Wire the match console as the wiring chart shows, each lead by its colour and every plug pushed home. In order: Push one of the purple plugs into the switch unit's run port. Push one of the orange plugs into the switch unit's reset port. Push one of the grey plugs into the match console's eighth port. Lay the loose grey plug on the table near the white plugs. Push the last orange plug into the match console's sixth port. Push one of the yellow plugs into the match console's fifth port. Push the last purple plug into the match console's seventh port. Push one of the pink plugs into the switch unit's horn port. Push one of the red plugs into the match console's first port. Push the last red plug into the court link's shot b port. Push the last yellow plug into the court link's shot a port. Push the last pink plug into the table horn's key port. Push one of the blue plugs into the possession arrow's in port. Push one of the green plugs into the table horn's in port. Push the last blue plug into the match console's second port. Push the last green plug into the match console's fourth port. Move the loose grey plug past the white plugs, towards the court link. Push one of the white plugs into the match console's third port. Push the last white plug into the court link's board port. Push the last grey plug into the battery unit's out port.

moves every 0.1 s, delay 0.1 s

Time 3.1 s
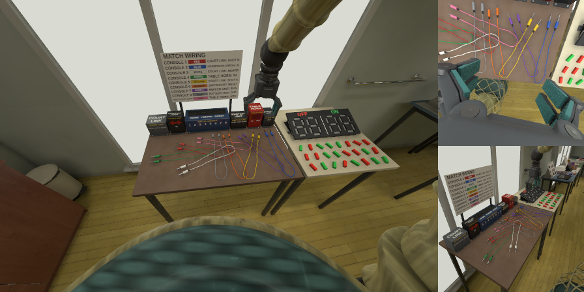C547 R545593386500600501600500494112e556459293

hold
B501500505
B505500518
R499500501 B509500535
R497501502 B513501550
B515501560
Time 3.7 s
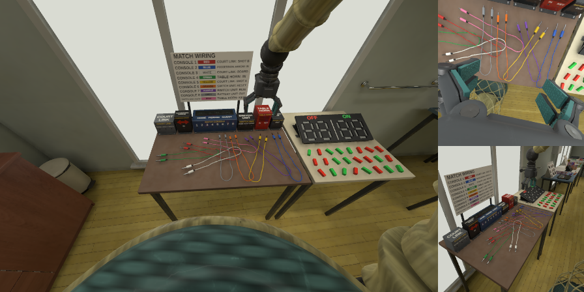C547 R545593386500600501600500494112e556459293

R498500500 B516501563
R499499500 B516501563
B515501557
R500500500 B512501545
B508500530
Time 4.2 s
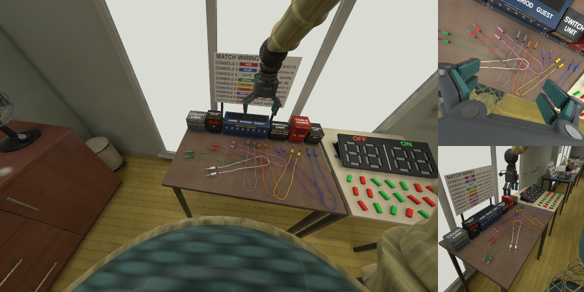C547 R545593386500600500600500494112e556459293

B504500513
R503499498
hold
hold
hold
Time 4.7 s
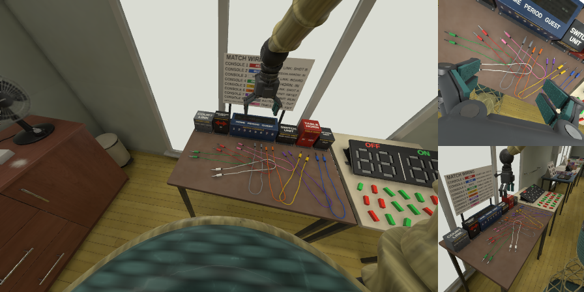C547 R545593386500600501600500494112e556459293

hold
hold
hold
hold
hold
R509509500500498500460
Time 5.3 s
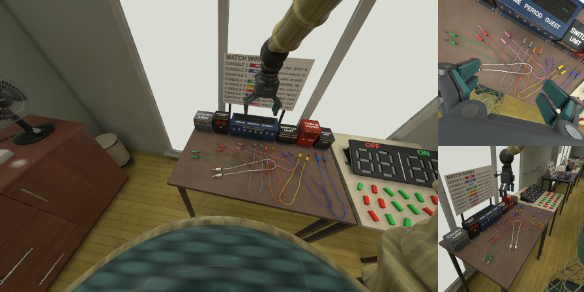C547 R545593386500600501600500494112e556459293

R521520500499495500460
R533531501499492500460
R541539502500490500473
R545543502500490500500
R547544501500489500500
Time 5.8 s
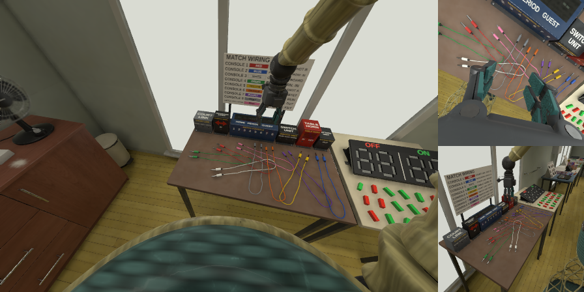C547 R561608387500600500600500507065e571466304

R548545501501489499500
R548545501501489499500
R546546501501489500500
R544548502500491500500
R539549502500494499500
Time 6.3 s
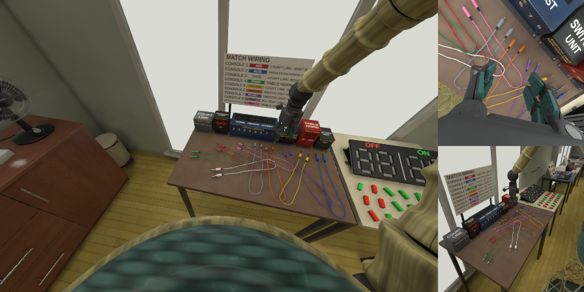C547 R587633387499600500596501527065e592482317

R532547501501496499500
R522537501
R514526500
R507513500
hold
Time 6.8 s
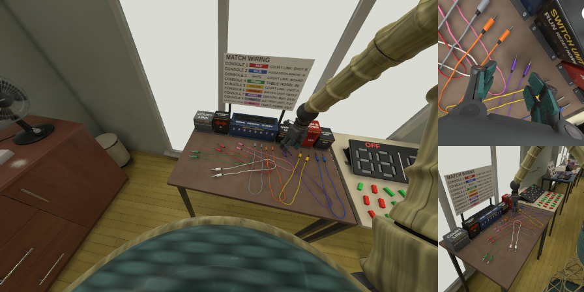C547 R600654388500600500595500532065e600494325

R499499500
hold
hold
hold
hold
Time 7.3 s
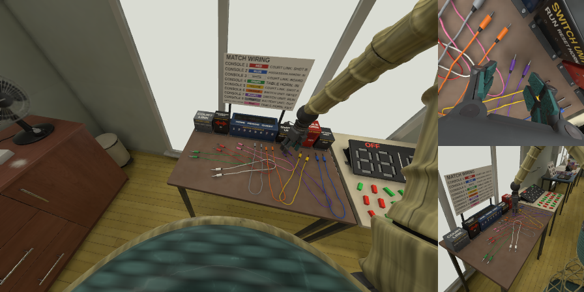C547 R601654388500600500595500532065e599494325

R499499501
R499499501
hold
hold
R500505499500499500460
R501511498500499500460
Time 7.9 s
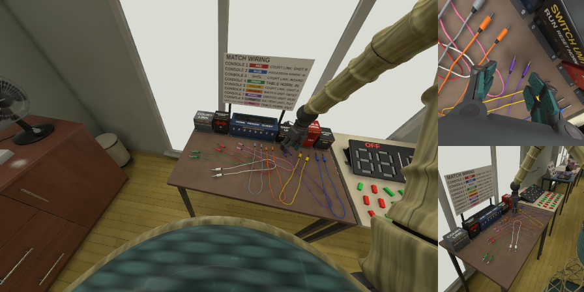C547 R600654388500600500595500532064e599495326

R501515498500500500462
R501515498
R500513498
R500513499500499500500
R500514499
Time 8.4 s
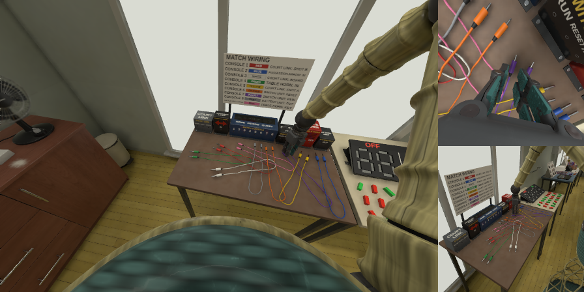C547 R601662387500600500595500533021e600500330

R500514499
R500511500
R499509500
R499507500
R500504500
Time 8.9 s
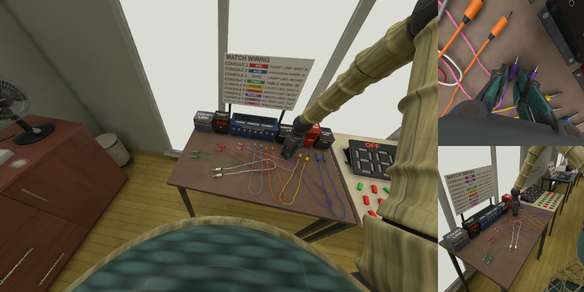C547 R601668387500600500594500533020e600504333

R500504500500500500479
hold
hold
hold
hold
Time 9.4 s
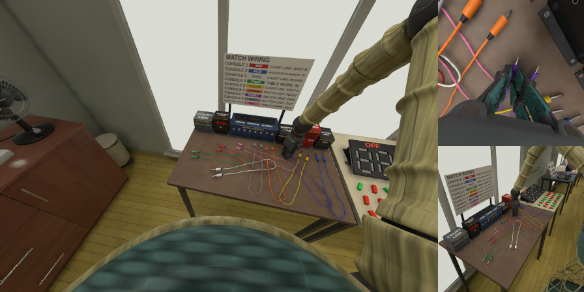C547 R601669387500600500594500533009e600504333

hold
hold
R499491500
R499479500500501500500
R498467502500505500500
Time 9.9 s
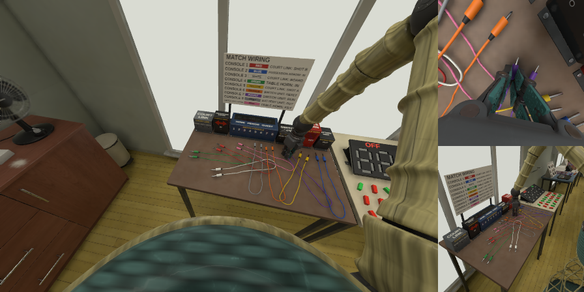C547 R601665387500600500595500533009e600501330

R495462505500511500500
R492467512500520500500
R489477517499528499500
R489492519499530500500
R491503519500526500500e480508513
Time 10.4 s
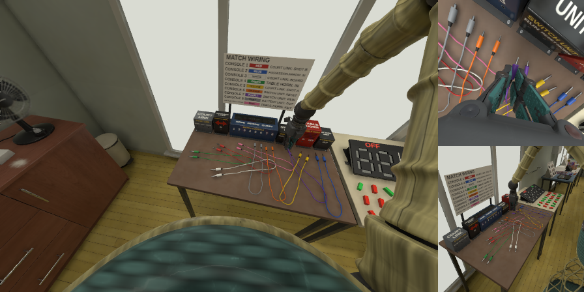C547 R597651394500600500600500493009e589493329

R496513515500516500500e490514514
R500516511501507500500e497515513
R501510506e501509507
R500503501
hold
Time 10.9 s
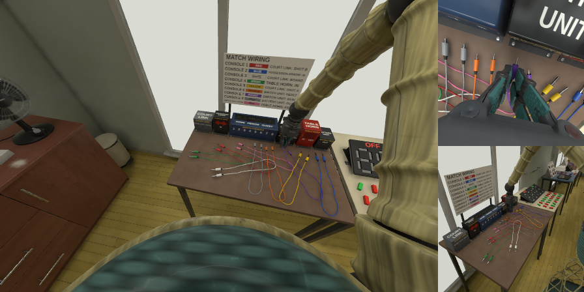C547 R596656399500600500597500477009e586498333

hold
hold
R499505507
R498509513
R499508514
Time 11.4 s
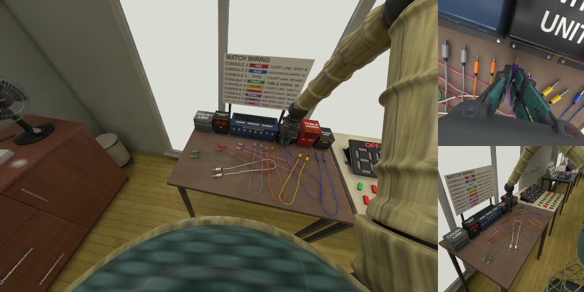C547 R596658402500600500597500478009e586501336

R500504511
R501500510
R502500509
R501500507
hold
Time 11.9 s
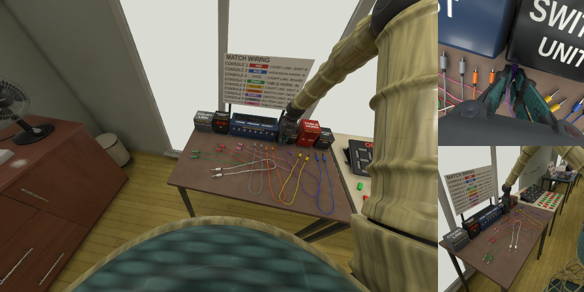C547 R596660407500600500597500478009e586504338

hold
hold
hold
R501499507
R502499512
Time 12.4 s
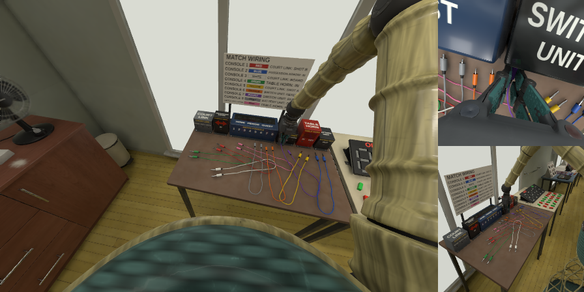C547 R597660408500600500597500478009e586505338

R502499510
hold
R500499502
R500499499
R499499498
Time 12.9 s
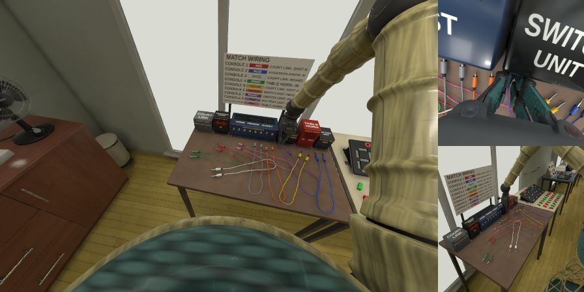C547 R597660409500600500597500478009e586505338

hold
hold
R499499499500500500514
R499499499500500500511
hold
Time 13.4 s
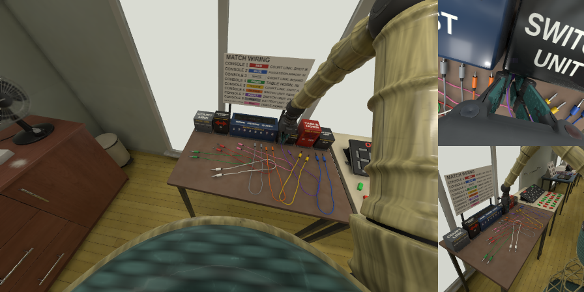C547 R597660409500600500597500478021e586505338

hold
R500494500
R499484500
R490480495500499500500
R475485487499497500500
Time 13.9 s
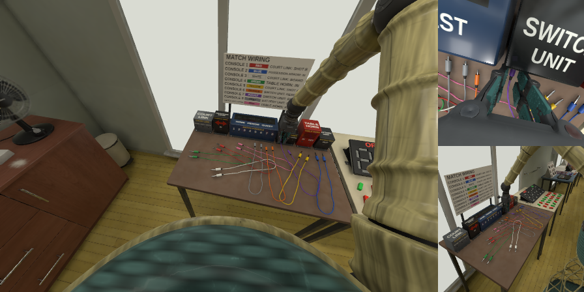C547 R595654408500600501598500478020e585501336

R463493482499495500500
R458500481500495500500
R463503483500495500540
R471503486500496500540
R483502492500498500540
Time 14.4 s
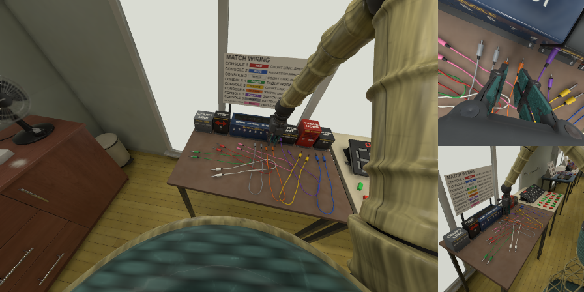C547 R576653399500600500599500487041e573495334

R493501496499500500523
hold
hold
hold
hold
